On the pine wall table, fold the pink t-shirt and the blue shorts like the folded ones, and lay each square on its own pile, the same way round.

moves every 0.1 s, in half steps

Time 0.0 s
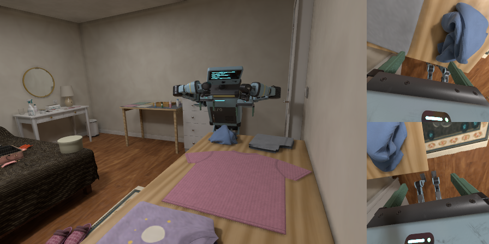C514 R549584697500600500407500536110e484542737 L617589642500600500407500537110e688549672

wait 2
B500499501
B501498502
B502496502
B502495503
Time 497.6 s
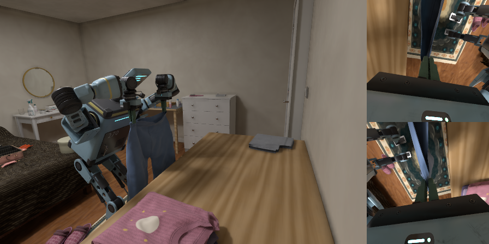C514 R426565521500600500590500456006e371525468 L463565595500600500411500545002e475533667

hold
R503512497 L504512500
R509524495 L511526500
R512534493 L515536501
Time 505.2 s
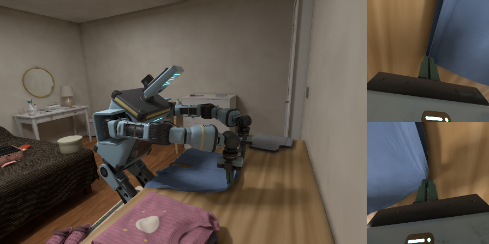C514 R549630463500600500590500456005e472565461 L585630537500600500410500544002e540568600

hold
hold
hold
hold
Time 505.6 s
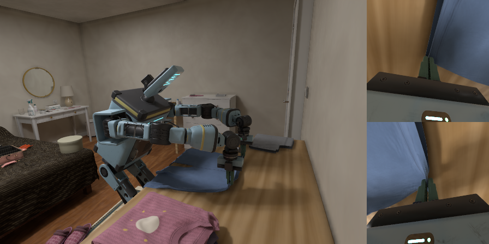C514 R549629463500600500590500456005e472565461 L585630537500600500410500544002e540568600

hold
hold
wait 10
R502504499 L504504499
R503508497 L506510498
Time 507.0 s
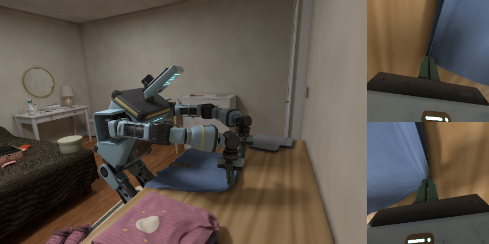C514 R549630463500600500590500457005e472565461 L586630537500600500410500543002e540569600

R507514495 L507516497
R509516495 L509518496
R509516495 L511518496
R508516493 L511516496
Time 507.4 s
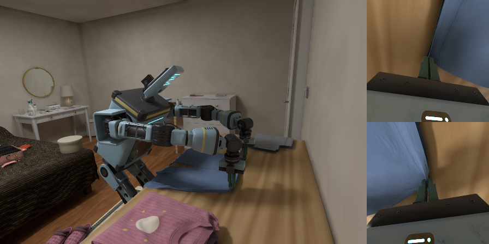C514 R551633462500600500590500456005e474568463 L587634536500600500410500544002e539571596

R507514495 L509514496
R505512496 L507512497
L506508498
hold
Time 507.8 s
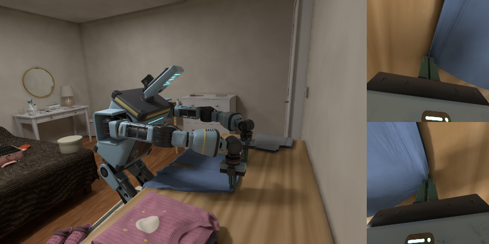C514 R551635461500600500590500456005e475569465 L589636536500600500410500544002e538572593

hold
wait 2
R502502499500500500510 L501500502500500500510
R502502499500500500504 L501500502500500500507
R500502500500500500506 L500500500500500500508
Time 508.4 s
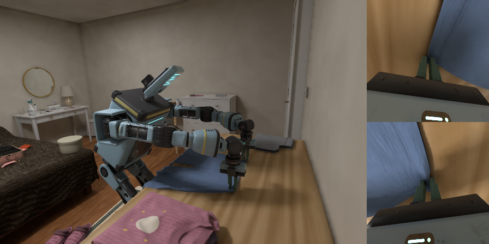C514 R552635461500600500590500456008e475570466 L589636536500600500410500543008e538572594

hold
L499500498
hold
R501500502500500500508 L500500500500500500507
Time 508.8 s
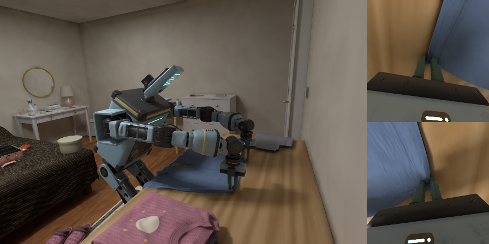C514 R552635461500600500590500456021e475570465 L589636536500600500410500544021e538572593

hold
R500500500500500500507 L500500500500500500508
hold
hold
hold
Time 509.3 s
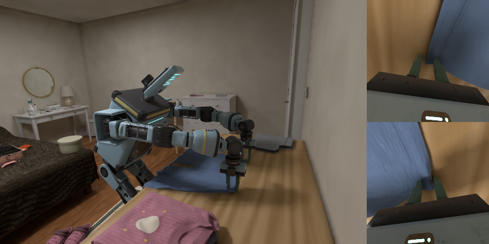C514 R552635461500600500590500456030e475570465 L589636536500600500410500544030e538572593

R502496499 L502496499
R504492499 L502492499
R504488499 L504488499
R504486499500500500503 L504488499
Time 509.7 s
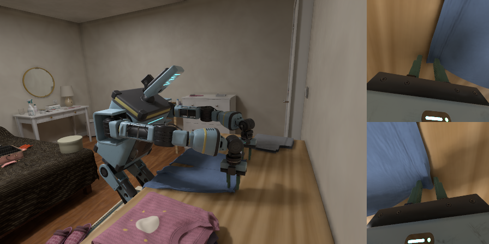C514 R552634461500600500590500456030e476569466 L589634536500600500410500544030e537572593

R504486499 L501486497
R502486499 L501486497500500500503
R502484499 L502484499
R502484499 L502482499
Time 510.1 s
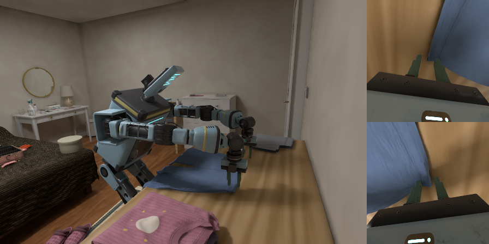C514 R553630460500600500590500456033e476568467 L590631535500600500410500544033e537570592

R500484500 L502482499
R500482500 L500482500
R499478498500494500500 L500480500502506499500
R498478501500486500500 L500480500502514499500
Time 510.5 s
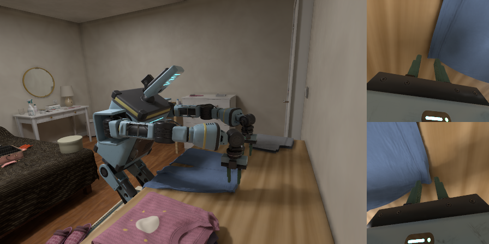C514 R553626460500600500591500459033e476566467 L590627535500600500411500546033e537568592

R493476503500476500500 L497480499502524499500
R486476503500470500503 L494478500501530497500
R481472505500466500500 L492476501503534497500
R475472507500464500500 L490476502504534499500
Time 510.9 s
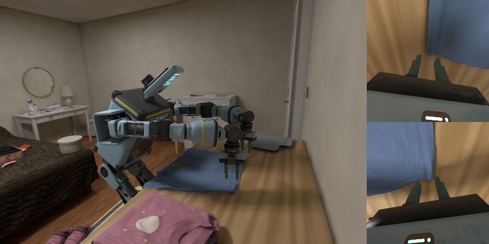C514 R549620462500600500598500481036e473562462 L589622535503600502424501565033e538565594

R469472510500464500500 L487478499504536499500
R463472510500464500500 L487478499503536497503
R459474511500464500500 L485478499501536497500
R459476511500464500500 L485478499502536499500
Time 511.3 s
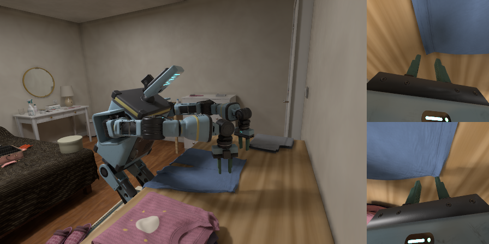C514 R541615464501600500600499508036e465556453 L585617535505600502445501583036e539562597

R457480512501464502500 L487480499504536499500
R455482511501464502500 L487482499503536497500
R453484512501466502500 L487482499501534497500
R452484514500468500500 L486482497499534498500
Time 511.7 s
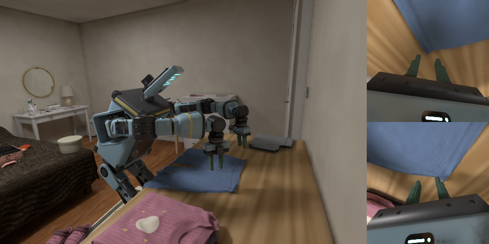C514 R532611466500600500594500534036e458553446 L582613535508600502468501595036e540560600

R446486514500468500500 L486484497501532497500
R441488514501468502500 L484486498501532497500
R439488515501468502500e455484472 L483486496499530498500
R437488515501470502500 L486488497499530498500
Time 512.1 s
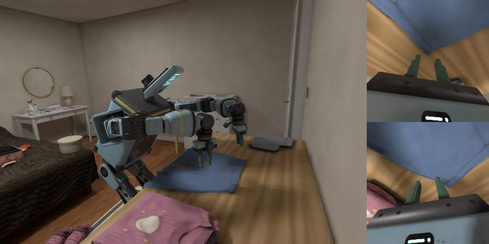C514 R519608469500600499583500556036e449551440 L579610534510599500492501600036e540558604

R434488517501472502500 L486488497501530497500
R434490517502472499500 L485488495501528497500
R434492517502472499500 L485488495500526500500
R434492517501474502500 L485490495500526500500
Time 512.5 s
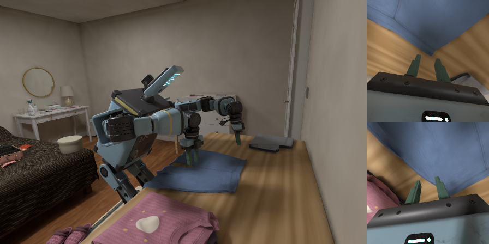C514 R504606473501600500570500572036e438550434 L576607533511599498513501599036e540557606

R436494516501476502500 L488492496499526498500
R437494515500476500500 L488492496499524498500
R439496515500478500500 L488494496499522498500
R443498513501480502500e463496488 L488494496501520497500
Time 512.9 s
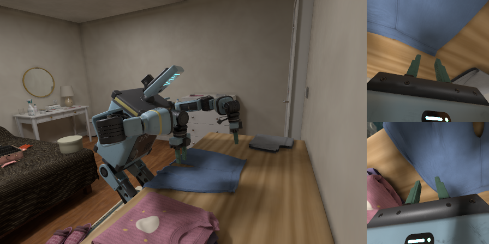C514 R491605476501600500556500583036e429550430 L573606532512599495530501595036e541556608

R447498512501482502500 L490496495502518499500
R451498512500482500500 L490496495500516500500
R455498511500484500500 L490496495500516500500
R461498509501488502500 L493496498499514498500
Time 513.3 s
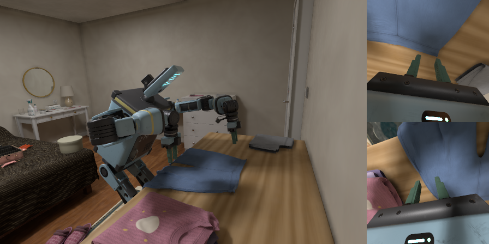C514 R481604478501600500545500589036e422550428 L571605531512599494542500591036e541556608

R477500507501492502500 L496498500
R493500503
hold
R500500500
hold
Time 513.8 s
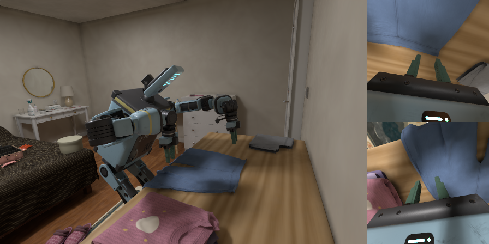C514 R479604479500600500543500590036e420551428 L571604532513599494543500590036e541556609

B500503498
B500507495
B500512491
B500517488
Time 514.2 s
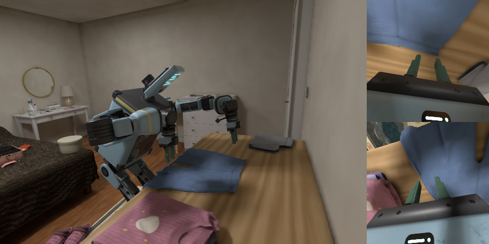C514 R478605480500600500545500590036e419551430 L571604532513599493545500589036e542556609

B500522484
B500526481
B501530479
B501533477
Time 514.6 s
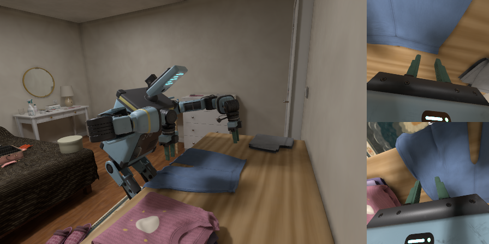C514 R478605486500600500549500587036e417551440 L574604533512599493549500587036e549556612

B501535475
B501536474
B501536473
B501537473
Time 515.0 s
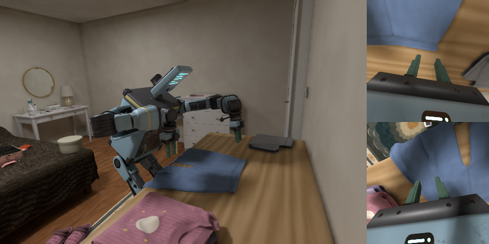C514 R479604495500600500556500583036e414551453 L578604534512599492556500583036e559556615

B501536473
B501535475
B501533476
B501530478
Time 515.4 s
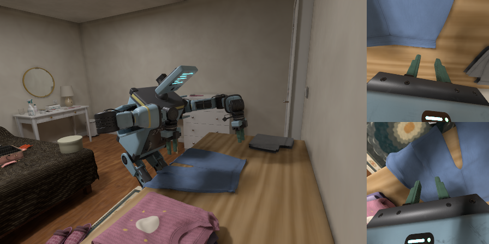C514 R480604504500600500562500578036e412551467 L582604535511599491562500578036e569556617

B500527481
B500523484
B500518486
B500514490
